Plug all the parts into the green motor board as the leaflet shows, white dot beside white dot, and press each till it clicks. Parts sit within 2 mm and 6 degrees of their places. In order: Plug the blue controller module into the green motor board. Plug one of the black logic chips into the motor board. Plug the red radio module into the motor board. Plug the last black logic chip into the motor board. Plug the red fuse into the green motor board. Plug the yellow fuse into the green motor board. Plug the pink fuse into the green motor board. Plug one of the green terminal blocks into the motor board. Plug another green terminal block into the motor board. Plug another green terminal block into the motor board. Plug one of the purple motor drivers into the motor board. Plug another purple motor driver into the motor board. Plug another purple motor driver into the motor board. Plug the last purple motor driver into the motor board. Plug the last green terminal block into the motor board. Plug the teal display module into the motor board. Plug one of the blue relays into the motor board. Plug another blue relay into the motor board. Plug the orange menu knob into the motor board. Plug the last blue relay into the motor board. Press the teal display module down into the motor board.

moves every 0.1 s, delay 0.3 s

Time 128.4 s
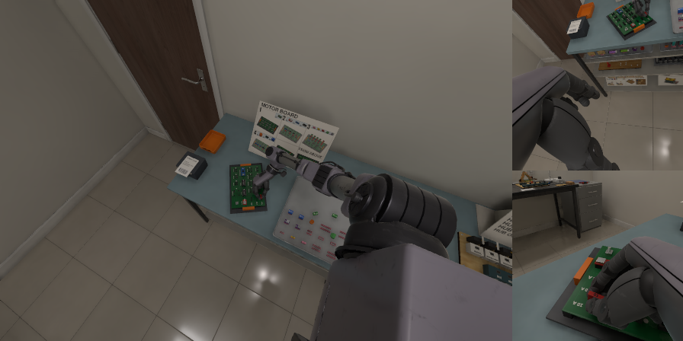C560 R505722342503580440401494486000t516541623i521556625m505552624r488543556l472540551e559637322 L427640192517597483514480403096t515512623i526395624m505394625r484394622l460398603e464625120 E436560

R504503495516501501500
R503502495513501501500
hold
R502503497502500500500
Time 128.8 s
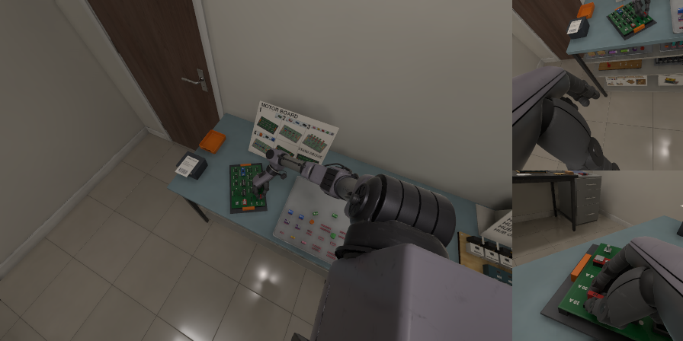C560 R505723342503588452401495485000t517542623i521556625m505552624r488543556l472541551e566637320 L427640192518597483514480403096t515512623i526395624m505394625r484394622l460398603e464625120 E436560

hold
hold
R502505498501500500500
R502507497502500500500
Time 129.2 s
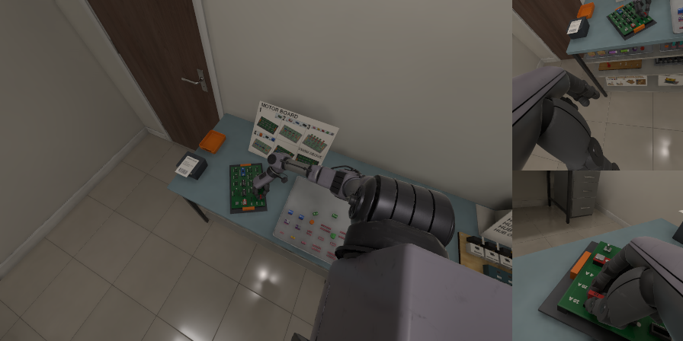C560 R505723342502591459401495485000t516542623i521556625m505552624r488543556l472541551e573637317 L427640192518597483514480403096t515512623i526395624m505394625r484394622l460398603e464625120 E436560

R503509497
R503511497m500485492
R503513497
R503513497499500499500
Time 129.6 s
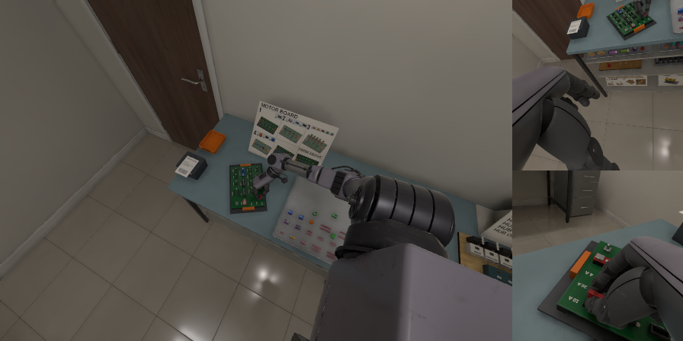C560 R505723342502592461401495485000t517542623i521556625m505552624r488543556l472541551e574637317 L427640192517597483514480403096t515512623i526395624m505394625r484394622l460398603e464625120 E436560

R503514497498501499500
R503513497498501499500
R503509496
R503505496
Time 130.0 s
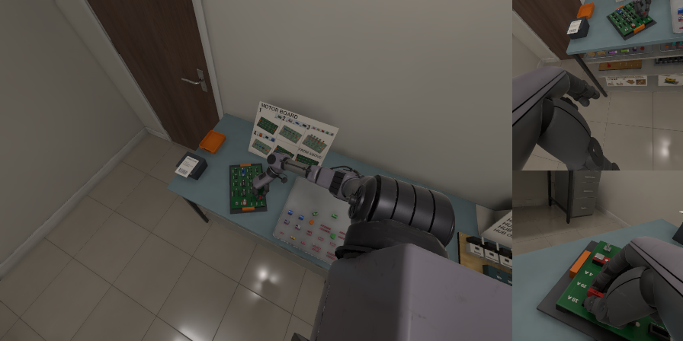C560 R505723342502591459401495485000t519542623i521557626m505551623r488543556l472541551e573637317 L427640192518597483514480403096t515512623i526395624m505394625r484394622l460398603e464625120 E436560

R503503496
R503501496
hold
hold
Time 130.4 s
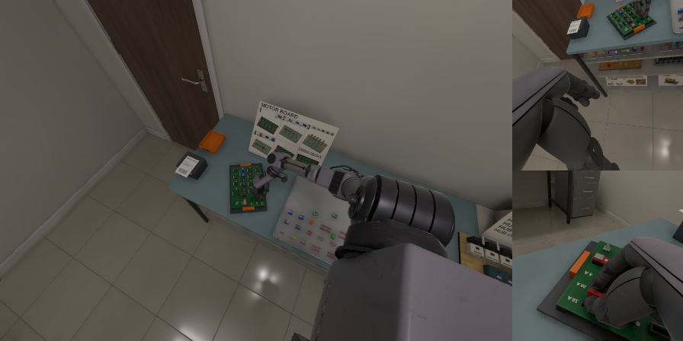C560 R505723342502591459401495485000t518542623i521557626m505551624r488543556l472541551e572637318 L427640192518597483514480403096t515512623i526395624m505394625r484394622l460398603e464625120 E436560

hold
R502499498t502526487i499482492m500487492
R502495498t501520491i499486494m500489494
R502489499t501515494i499488496m500492496r500501499l500500499
R501486500t500507498i499493498m500496498r500501498l500501498
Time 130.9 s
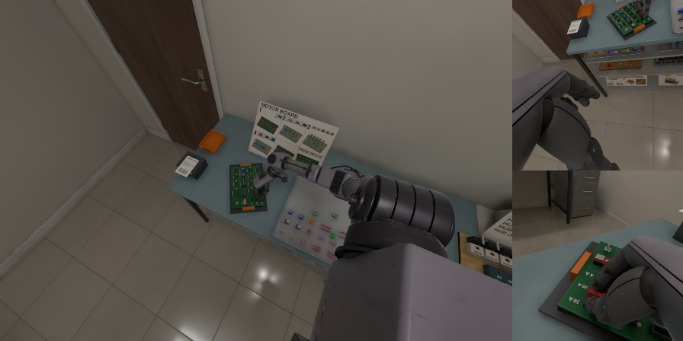C560 R505722342502591458401495485000t518543623i521557626m505552624r488543556l472541551e573637318 L427640192517597483514480403096t515512623i526395624m505394625r484394622l460398603e464625120 E436560

R500490500t500506498i499494498r500501499l500500499
hold
hold
hold
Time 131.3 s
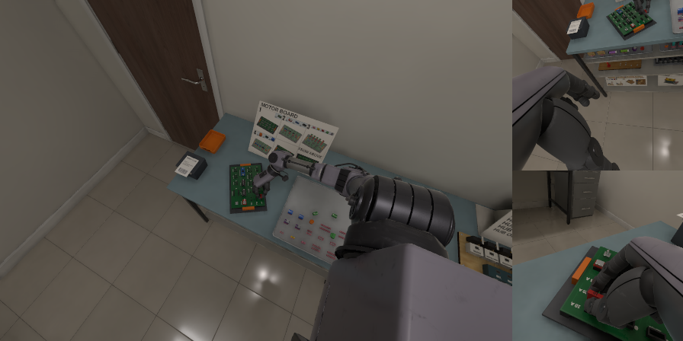C560 R506718342502591459401496485000t517540624i521557626m505552625r488544554l472541549e577635319 L427640192518597483514480403096t515512623i526395624m505394625r484394622l460398603e464625120 E436560

R501506503491497503500t501512496i499494498m500494497r500499502l500500502
R501512505484495504500t503522490i499488495m500490494l500499502
R499512506483496504500t504532483i499483492m500485490
R499509503486498501500
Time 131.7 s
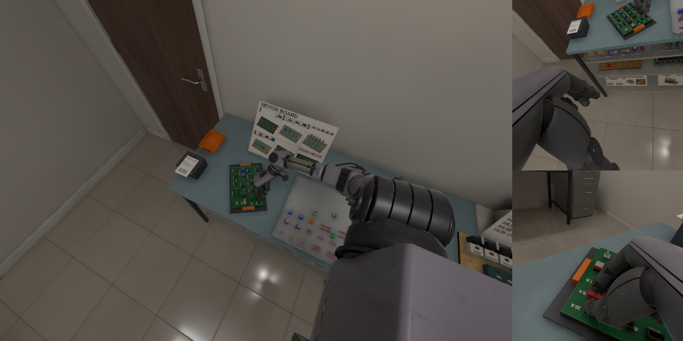C560 R506718341502590457401495485000t517540624i521557626m505552625r488544555l472541549e577634319 L427640192518597483514480403096t515512623i526395624m505394625r484394622l460398603e464625120 E436560

R500508500491499499500i499482492
R500507497m500487493
R501507497m500488494r500500499
R502507498
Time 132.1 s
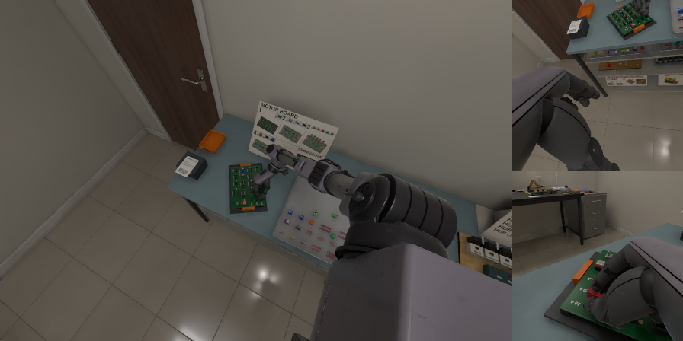C560 R506722343500579438402487483000t519542623i521557625m505550623r488543556l472540551e556636324 L427640192517597483514480403096t515512623i526395624m505394625r484394622l460398603e464625120 E436560

R502508498504500499500
R502505494509500500500
R503504493512500501500t500530484i498481492l500501499
R503503493512500501500
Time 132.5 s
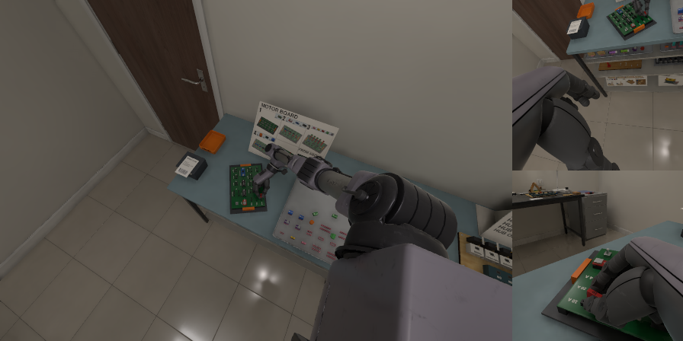C560 R506723344501578438402487483000t519542623i521557625m505549622r488543556l472540551e547634326 L427640192517597483514480403096t515512623i526395624m505394625r484394622l460398603e464625120 E436560

R503503492511500501500
R502503493508500500500
hold
R502504494
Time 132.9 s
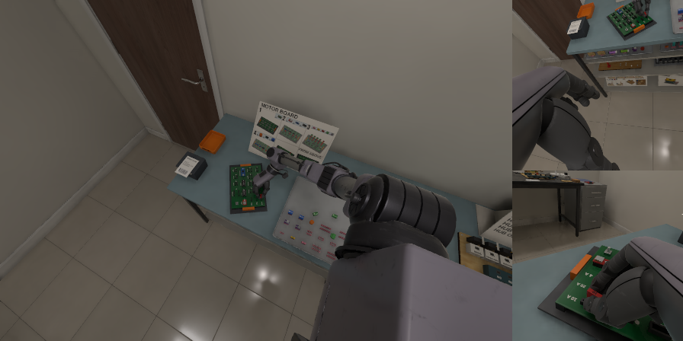C560 R506723343500588452403489480000t519542623i521557626m505549622r488543555l472541551e563637321 L427640192518597483514480403096t515512623i526395624m505394625r484394622l460398603e464625120 E436560

hold
Rt501528485i498481492
R502501494t500522490i499485494m500492496
R502498494t499517493i499487495m500494497
R501492494499500500500t498514494i499489496m500495497r500501500
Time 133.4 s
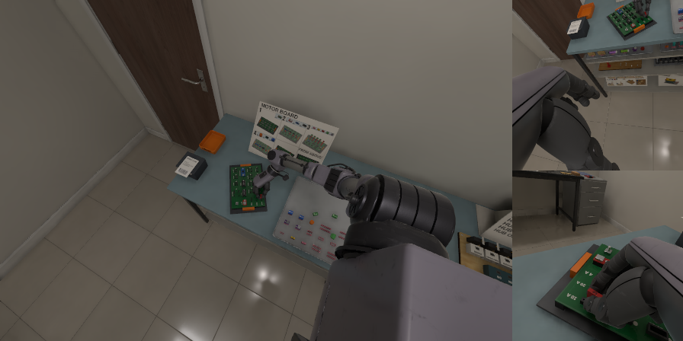C560 R506723343500590456403490480000t519542623i521557626m505549623r488543555l472541550e569637319 L427640192518597483514480403096t515512623i526395624m505394625r484394622l460398603e464625120 E436560

R501487495t497507498i499493498m500498499r500501499l500500499
R501490498t498505498i500494498m500498499
R500495500t498504499i500495499r500499500l500500501
Rt499505498i500496499r500499502
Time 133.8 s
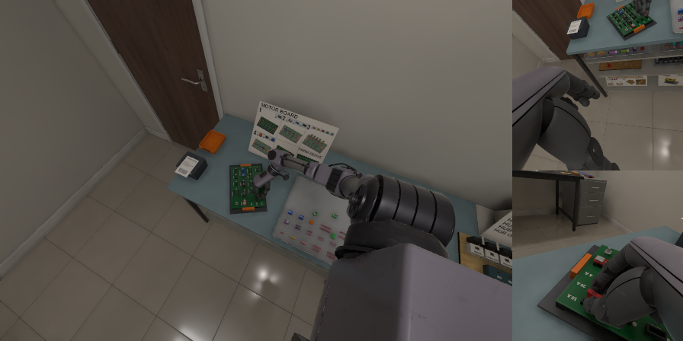C560 R506722343500590457402490480000t519541624i521557626m505549623r488543555l472541550e571636319 L427640192518597483514480403096t515512623i526395624m505394625r484394622l460398603e464625120 E436560

Rl500499502
R501501501499500500500t500508498m500496498
R501504502494497500500t501515495i499493497m500493496r500499501l500499501
R500508502487494499500t502522490i499488495m500489493r500500501
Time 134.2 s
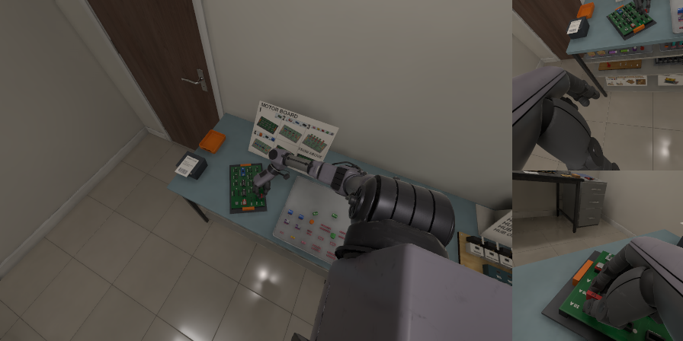C560 R506718342500590456403490480000t518539624i521557626m505550624r488543555l472541551e574635320 L427640192518597483514480403096t515512623i526395624m505394625r484394622l460398603e464625120 E436560

R498508502484495499500t502524489i499487495m500488493r500500499
R498507503487498499500t502527487i499485494m500487492l500501499
R500506502491500499500t502529485i499483493m500486491
R500505498t502530484i498481492e447485515
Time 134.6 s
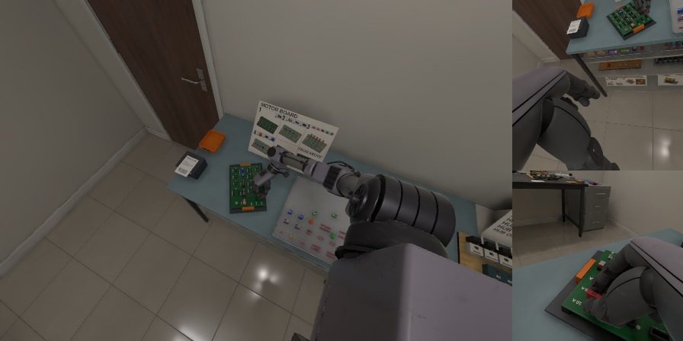C560 R507720342502587451403489478000t519540624i521557626m505550624r488542557l472540552e565636322 L427640192518597483514480403096t515512623i526395624m505394625r484394622l460398603e464625120 E436560

R500504495499499500500e462485511
R501503495t501530484e481493505
Rt503525487i498477490m500498500r500501500e494499502
Ri498475489
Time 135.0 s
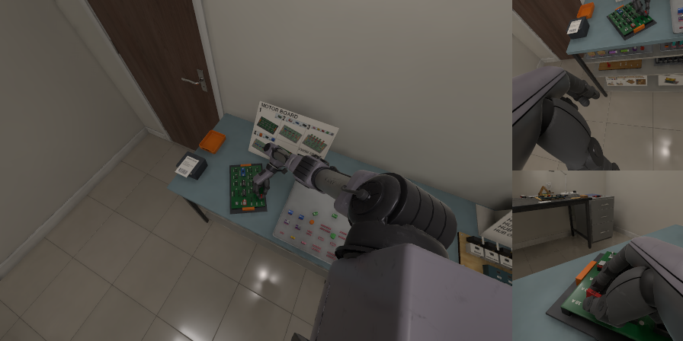C560 R506722343503577436403486478000t520541624i521557626m505547621r488542556l472540551e541632328 L427640192517597483514480403096t515512623i526395624m505394625r484394622l460398603e464625120 E436560

hold
Rt506523488m500498499
hold
hold
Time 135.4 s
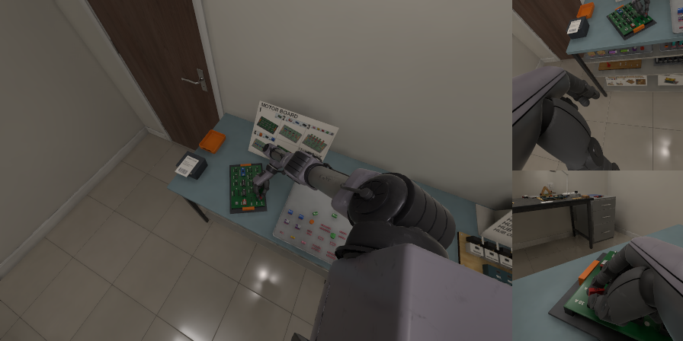C560 R506723341503577436404485477000t516547621i521559627m505538617r488543556l472540551e536630329 L427640192518597483514480403096t515512623i526395624m505394625r484394622l460398603e464625120 E436560

hold
R501500499
R502501499
Rt507522488i498474488m500498499
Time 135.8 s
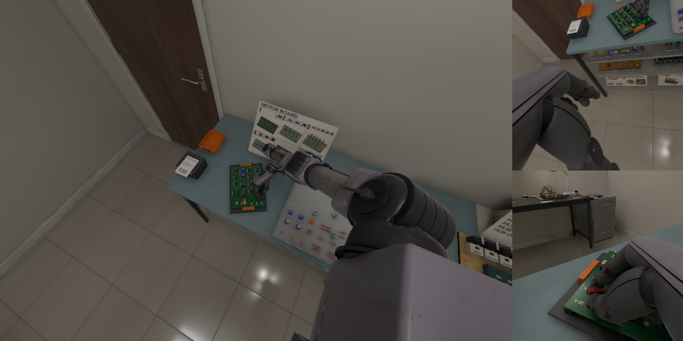C560 R506723342504577436404486477000t517547622i521559627m505538617r488543556l472540551e536630329 L427640192518597483514480403096t515512623i526395624m505394625r484394622l460398603e464625120 E436560

hold
hold
R501498500
R501493500t507516492i498479491m500500501
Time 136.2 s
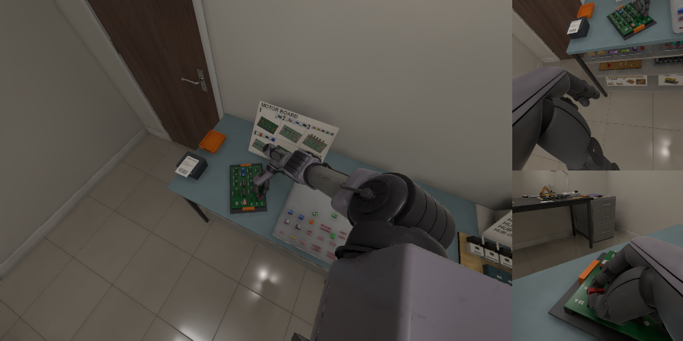C560 R506723341503577437404485477000t517548622i522560627m505538617r488543556l472540551e535629330 L427640192517597483514480403096t515512623i526395624m505394625r484394622l460398603e464625120 E436560

R500489501t507511495i498482493m500503502
R499491501499499500500t506508497i499483494m500504503
Rt504507498i499485495m500505503
Rt503506498
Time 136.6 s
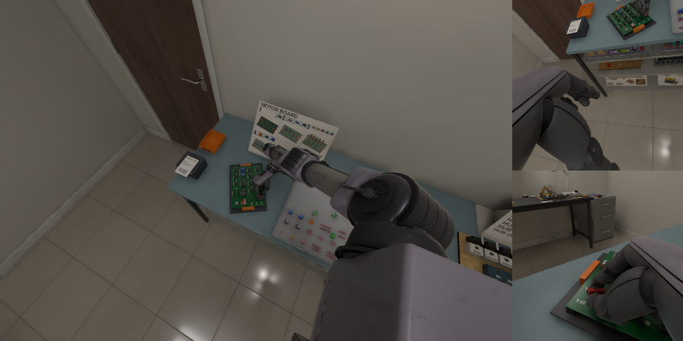C560 R507722341504577436404486477000t517547622i521559627m505537617r488543556l472540551e531626332 L427640192518597483514480403096t515512623i526395624m505394625r484394622l460398603e464625120 E436560

Rt502505498i499486495m500506503
Rt502504498i499487495
Rt501503499i499488496m500507504
Rt500501500i499490497m500508505
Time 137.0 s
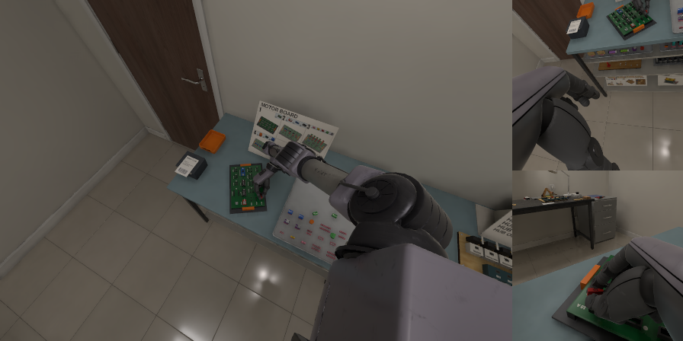C560 R507719342504577436404486477000t519545623i522560627m505538618r488543556l472540551e528623334 L427640192518597483514480403096t515512623i526395624m505394625r484394622l460398603e464625120 E436560

R499500500
Rm500507504r500499500
R499500500r500499501
hold
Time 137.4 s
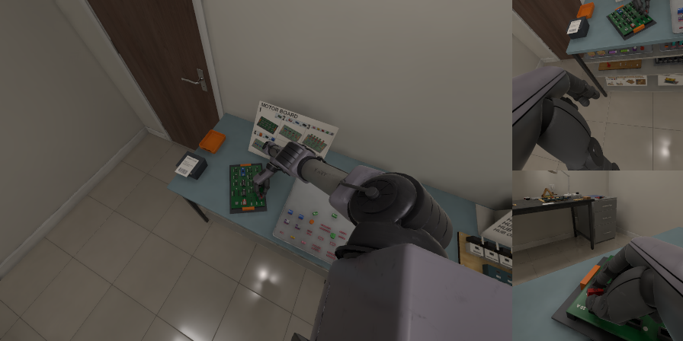C560 R506719342504577436404485477000t518545623i522560627m505539618r488543556l472540551e528623333 L427640192518597483514480403096t515512623i526395624m505394625r484394622l460398603e464625120 E436560

Rl500499501
hold
hold
R500499501
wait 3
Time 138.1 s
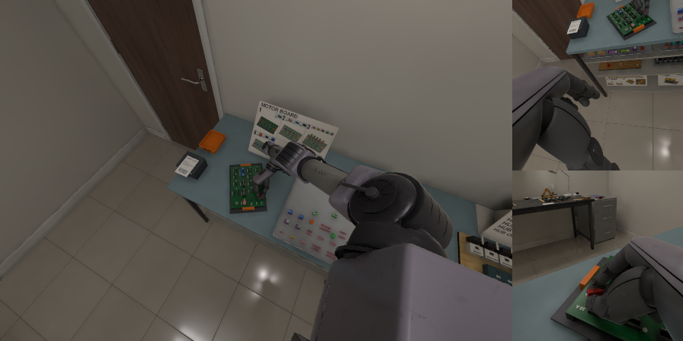C560 R506719342504577436404485477000t517545623i522560627m505540619r488542557l472539552e528624333 L427640192518597483514480403096t515512623i526395624m505394625r484394622l460398603e464625120 E436560

R500498501
hold
hold
hold
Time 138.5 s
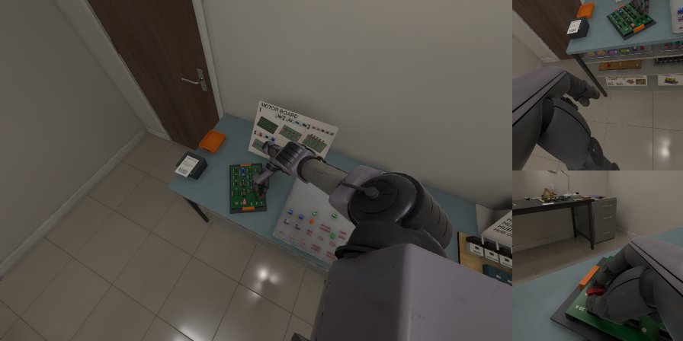C560 R506719342504577436404485477000t517545623i522560627m505540619r488542557l472539552e528623334 L427640192518597483514480403096t515512623i526395624m505394625r484394622l460398603e464625120 E436560

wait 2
R500499500
hold
R499499501
hold
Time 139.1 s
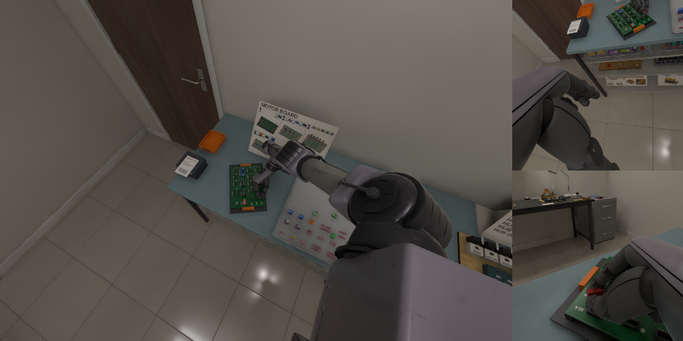C560 R506718342504577436404485477000t517545623i522560627m505540619r488542557l472539552e528623334 L427640192518597483514480403096t515512623i526395624m505394625r484394622l460398603e464625120 E436560

hold
hold
B498501497
B496503491
B494504487
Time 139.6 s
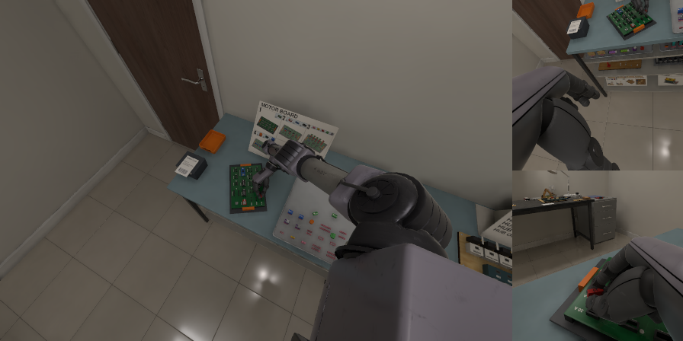C560 R506718342504577436404485477000t517545623i522560627m505540619r488542557l472539552e527622334 L427640192518597483514480403096t515512623i526395624m505394625r484394622l460398603e464625120 E436560

hold
hold
hold
hold
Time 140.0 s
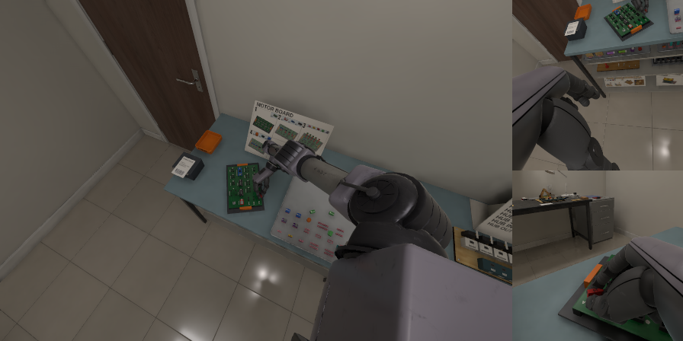C560 R509721337504577436404486477000t517545623i522560627m505540619r488542557l472539552e530625329 L430643187518597483514480403096t515512623i526395624m505394625r484394622l460398603e467628115 E436560

hold
hold
hold
R500498501
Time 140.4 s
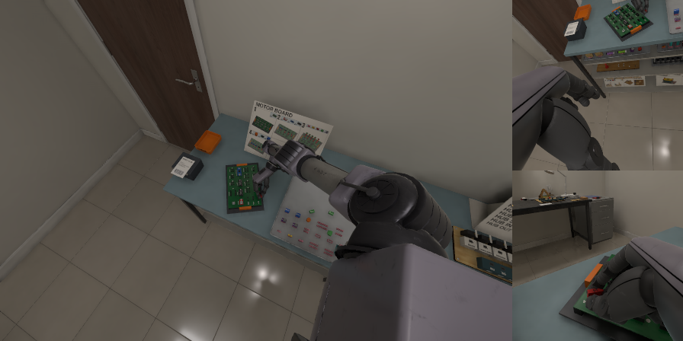C560 R509721337504577436404485476000t517545623i522560627m505540619r488542557l472539552e530625329 L430643187518597483514480403096t515512623i526395624m505394625r484394622l460398603e467628115 E436560

hold
hold
hold
R500499501
hold
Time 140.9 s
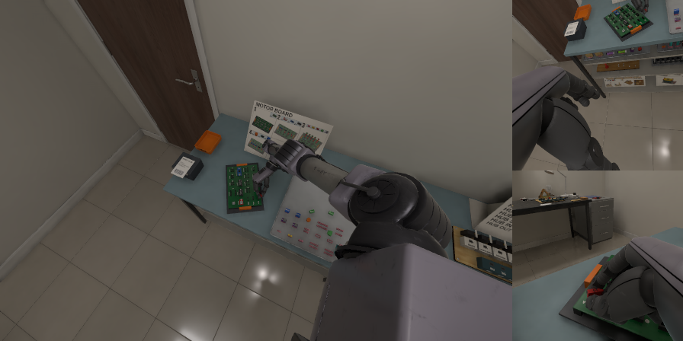C560 R509721337504577436404485476000t517545623i522560627m505540619r488542557l472539552e530625329 L430643187518597483514480403096t515512623i526395624m505394625r484394622l460398603e467628115 E436560

hold
hold
R498500507
R498500514
R501499510e558532482
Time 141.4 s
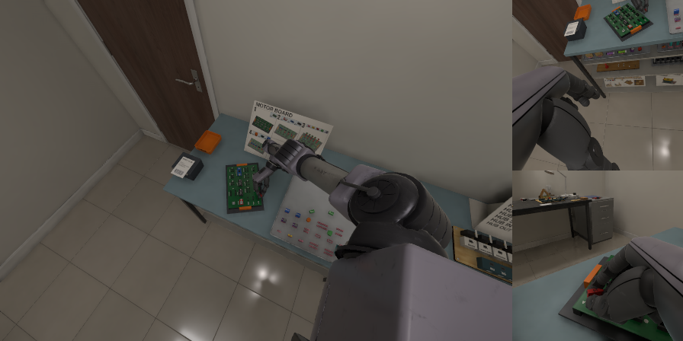C560 R509720338504577436404485476000t517545623i522560627m505540619r488542557l472539552e530625330 L430643187518597483514480403096t515512623i526395624m505394625r484394622l460398603e467628115 E436560

R503494496t502502498i499489496m500504502e569529479
R507496484500499501500t502503498l500501499
R515503482r500500499
R530506477502497501500t502502500i499490497
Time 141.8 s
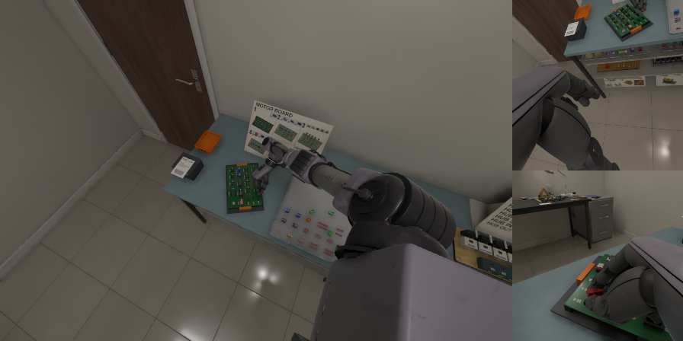C560 R508720342505577436404486476000t517545623i522560627m505540619r488542557l472539552e543632325 L430643187518597483514480403096t515512623i526395624m505394625r484394622l460398603e467628115 E436560

R545503468504495501500t501501500m500506504r500501499
R556500460504494501500t501502500
R557499458504494501500t502503499m500504503
R555499459504493501500t502504499i499489496m500504502
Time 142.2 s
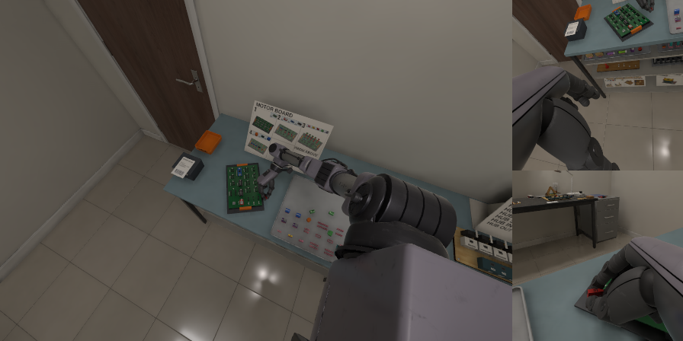C560 R517720333507578438405486472000t517544623i521559627m505540618r488542556l472540551e564638319 L430643187518597483514480403096t515512623i526395624m505394625r484394622l460398603e468628115 E436560

R556500459504493501500
R556500460504494501500
R557499460504493501500
R556499460504493502500
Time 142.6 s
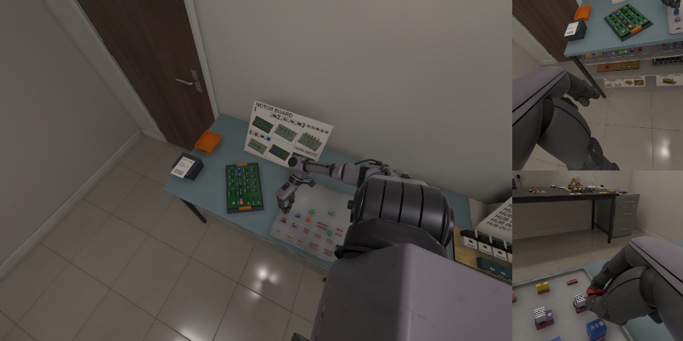C560 R541720315512583445409487461000t518544623i521559627m505540618r488543556l472540551e594630313 L430643187518597483514480403096t515512623i526395624m505394625r484394622l460398603e467628115 E436560

R553500461504494502500
R542501469503495501500
R529503479502496501500
R513510491
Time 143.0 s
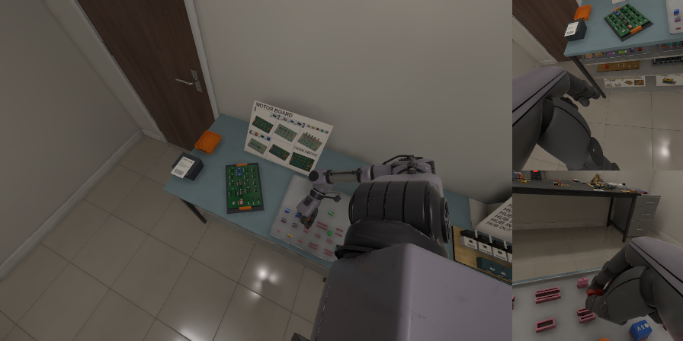C560 R563720301515586451413488453000t518544623i521559627m505540618r488543556l472540551e611617310 L430643187518597483514480403096t515512623i526395624m505394625r484394622l460398603e467628115 E436560

R505517497
R500514499
hold
hold
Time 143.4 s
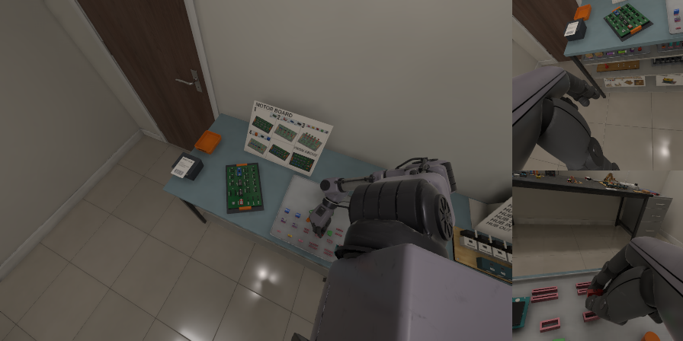C560 R576723291516588455415489448000t518544623i521559627m505540618r488543556l472540551e617613305 L430643187518597483514480403096t515512623i526395624m505394625r484394622l460398603e467628115 E436560

hold
Rm500504503
Rt501504498i499491497
hold
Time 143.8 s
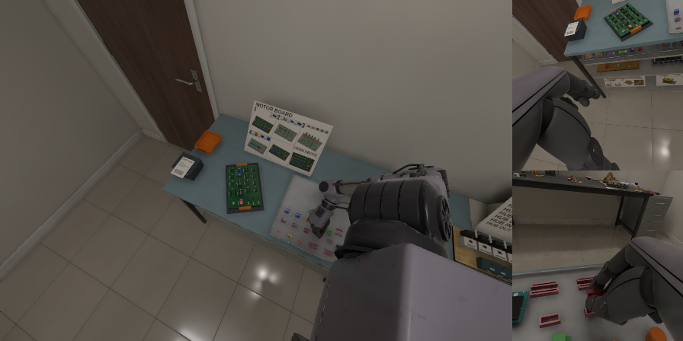C560 R576726291516588455415489448000t518544623i521559627m505540618r488543556l472540551e616617302 L430643187518597483514480403096t515512623i526395624m505394625r484394622l460398603e467628115 E436560

hold
hold
hold
hold
hold
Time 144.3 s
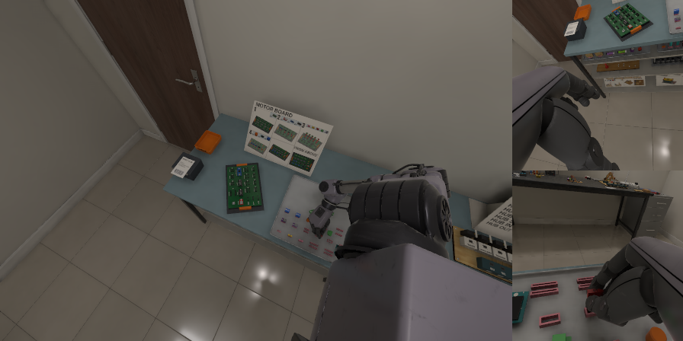C560 R576726291516588455415489448000t517544623i521559627m505540619r488543556l472540551e616617302 L430643187518597483514480403096t515512623i526395624m505394625r484394622l460398603e468628115 E436560

hold
R500505501500497501500
R500509502500495502500
R499509501500497502500
R500507501
R501505500
R500504500
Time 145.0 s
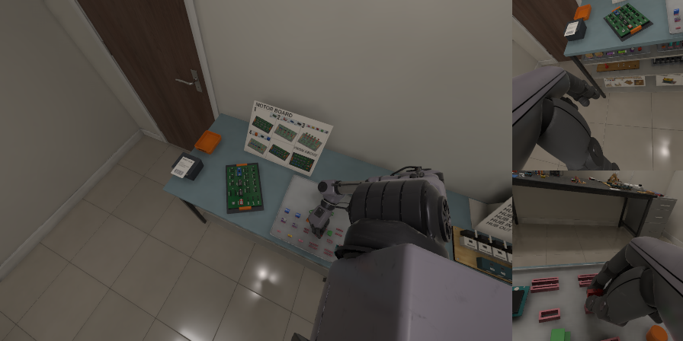C560 R576728292516588455418487445000t517544623i521559627m505540619r488543556l472540551e615620301 L430643187518597483514480403096t515512623i526395624m505394625r484394622l460398603e467628115 E436560

hold
R500502500
Rt501503499
hold
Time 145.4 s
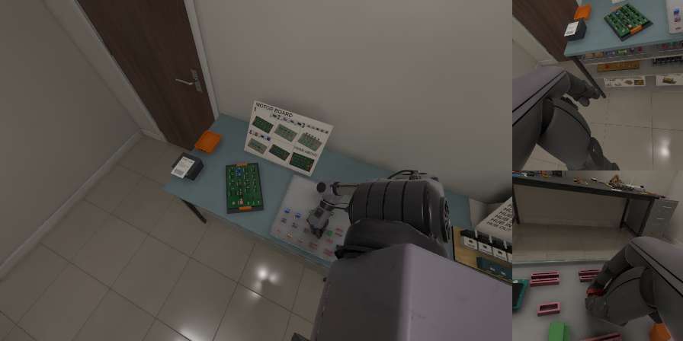C560 R577730292516588456418487444000t518544623i521559627m505540619r488543556l472540551e613622300 L430643187518597483514480403096t515512623i526395624m505394625r484394622l460398603e468628115 E436560

hold
Rt499495501i500502500m500502500
hold
Ri500502500
Rt499495501i500502500
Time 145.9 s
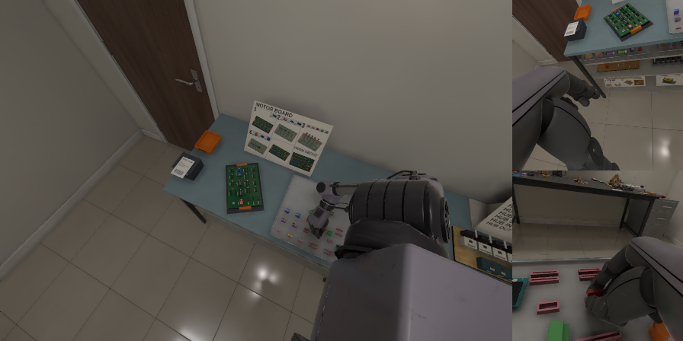C560 R577730292516588456418487444000t518544623i521559627m505540619r488543556l472540551e613623300 L430643187518597483514480403096t515512623i526395624m505394625r484394622l460398603e468628115 E436560

Rt499494501i500502500m500502501
Rt498493502i500502500
Rt498491502
Rt498494501i500502500
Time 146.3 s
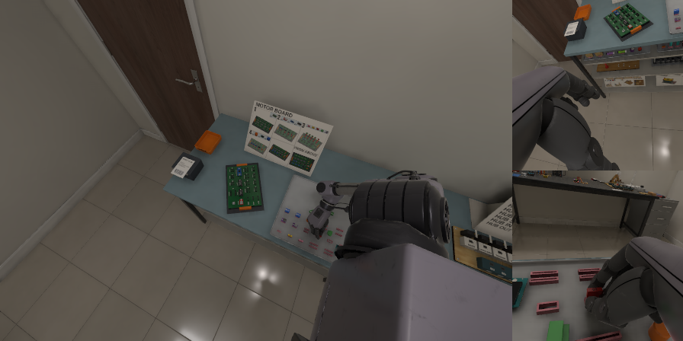C560 R576730292516588456418487444000t518543623i522562627m505540618r488543556l472540551e613623300 L430643187518597483514480403096t515512623i526395624m505394625r484394622l460398603e468628115 E436560

Rt499498500i500502500
R500500500t499497501i500502500
Rt499499501i500502500
Rt500500501
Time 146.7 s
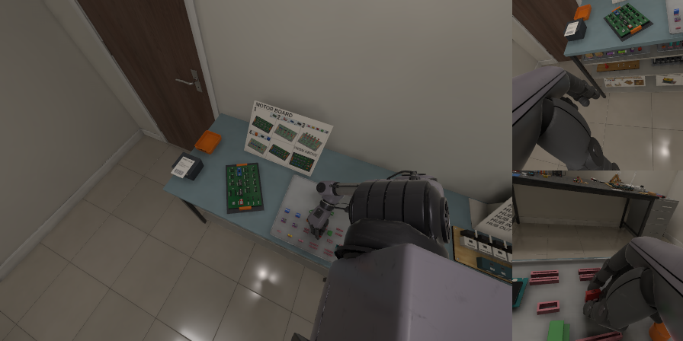C560 R576731292516588456418487444002t517536624i522564627m505542618r488543556l472540551e613623300 L430643187518597483514480403096t515512623i526395624m505394625r484394622l460398603e468628115 E436560

hold
R499499500
R498497500t499497501
R497494501t499498500
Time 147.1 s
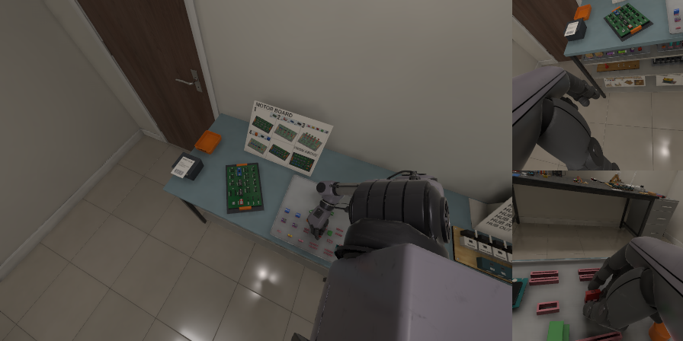C560 R576730292516588456418487444003t517536624i522567627m505542618r488543556l472540551e613623300 L430643187518597483514480403096t515512623i526395624m505394625r484394622l460398603e468628115 E436560

R498491501i500501500
R499488501t500500499
R500487500i500501500
R500492500
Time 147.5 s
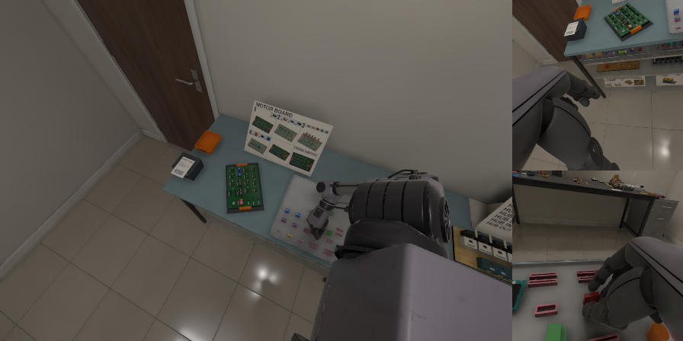C560 R576729292516588456418487444005t516535625i522567627m505542619r488543556l472540551e614622301 L430643187518597483514480403096t515512623i526395624m505394625r484394622l460398603e468628115 E436560

hold
hold
R500500500
R500500500501498501500t499499500i499492499m500518507r500498508l501498506
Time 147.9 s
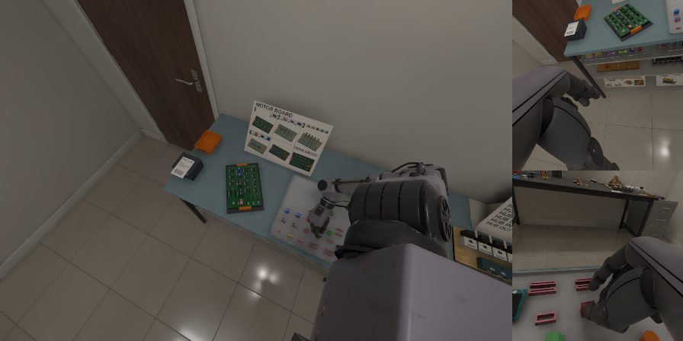C560 R576725292516588456418487444005t516535624i522568627m505542619r488543556l472540551e616617304 L430643187518597483514480403096t515512623i526395624m505394625r484394622l460398603e468628115 E436560

R500499498504493504500t499496500i500495498m500520506
R500499496507487507500t499492500i500500499m500522505l500499506
R501498496509484509500t499492500i501506499m500513501r500499505l500499504
R501499496510483509500r500499503
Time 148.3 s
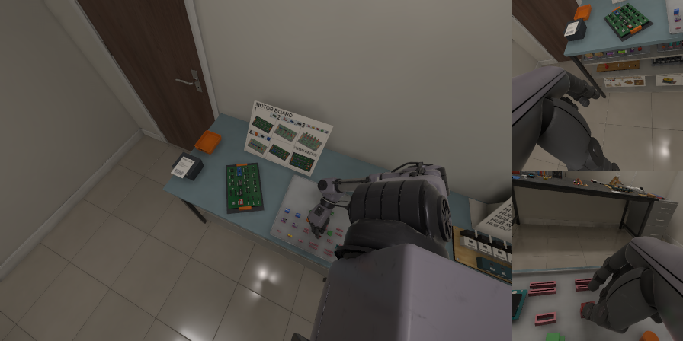C560 R575725292516588456419487443006t516535624i522567627m505545620r488543557l472540552e616617304 L430643187518597483514480403096t515512623i526395624m505394625r484394622l460398603e468628115 E436560

R501499496510483509500
R501499495509483509500
R501499496509483509500
R501499496509483510500
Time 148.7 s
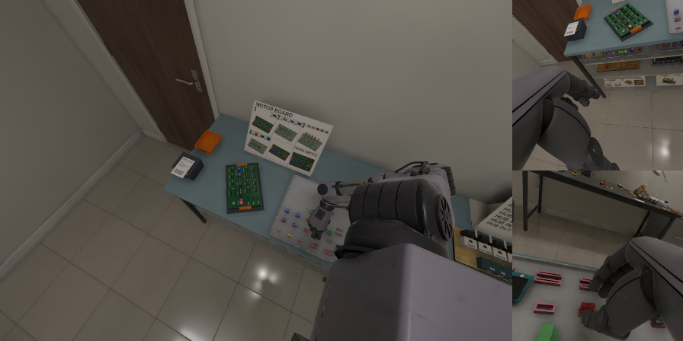C560 R576724291514594468432486428025t515527624i522567625m505567625r489541565l473538559e618614303 L430643187518597483514480403096t515512623i526395624m505394625r484394622l460398603e468628115 E436560

R501499496509483510500
R502499496509485508500
R501499498506491505500
R500500499
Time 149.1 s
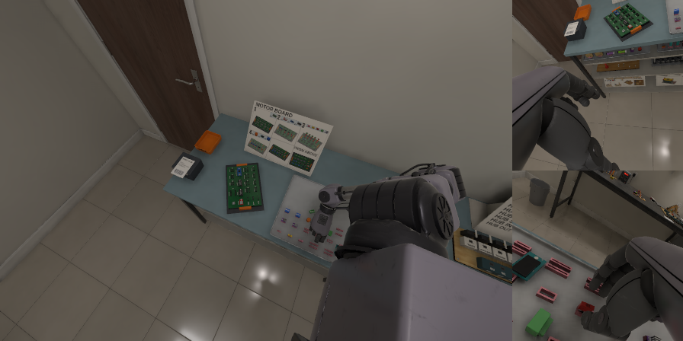C560 R576724290505599486457489410028t515526624i522569625m505568625r489540566l473538559e621612300 L430643187518597483514480403096t515512623i526395624m505394625r484394622l460398603e468628115 E436560

hold
hold
R501503500t500502500m500499500
R501506501t500505500i500496500m500496500
